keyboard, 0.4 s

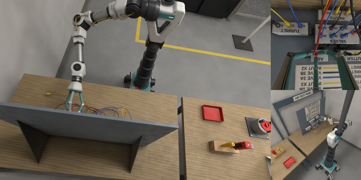R -260 917 260, -4 28 -96, 86 -48 -17, 15, tips 0 -14 199, 12 7 199, -12 7 199. Base. Camera 1964, 12 89 44, 99 -13 0

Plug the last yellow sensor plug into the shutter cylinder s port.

> r8 w4 z10 thumb 0 3 0 index -2 -2 -1 middle 1 -1 0
